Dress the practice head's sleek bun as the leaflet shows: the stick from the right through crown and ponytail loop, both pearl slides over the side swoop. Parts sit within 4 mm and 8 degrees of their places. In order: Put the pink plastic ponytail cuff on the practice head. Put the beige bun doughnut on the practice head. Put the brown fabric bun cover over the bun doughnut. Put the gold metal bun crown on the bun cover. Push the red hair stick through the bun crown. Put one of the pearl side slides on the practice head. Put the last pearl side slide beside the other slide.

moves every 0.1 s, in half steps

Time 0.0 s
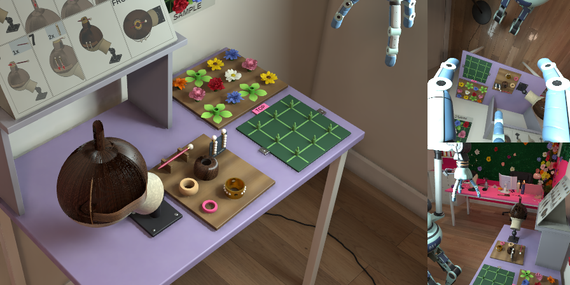C542 R585668521500600500418501443142t500418647i571541647m429541647e642610456

hold
B500501500
B500505500
B501510500
B501515500
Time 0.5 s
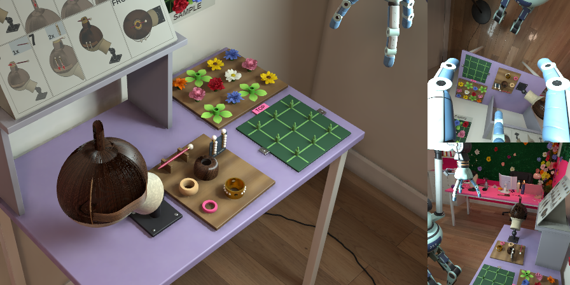C542 R583668520500600500418500443142t500418647i571541647m429541647e640610455

B502519500
B502523500
B502527500
B502530500
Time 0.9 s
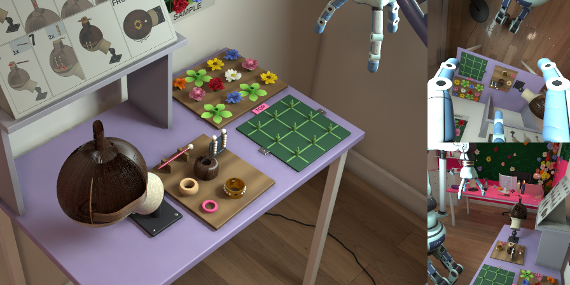C542 R574668515500600500418500443142t500418647i571541647m429541647e632610450

B503532500
B503534500
B503535500
B503536500
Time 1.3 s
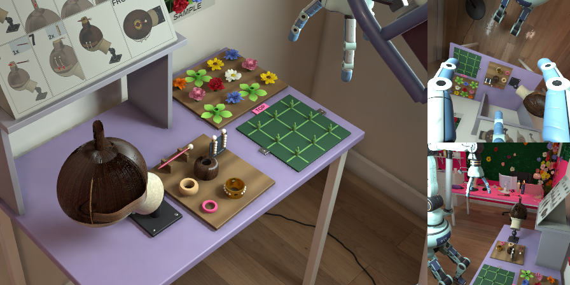C542 R561668507500600500418501443142t500418647i571541647m429541647e619610443

B503536500
B503536500
B503534500
B502533500
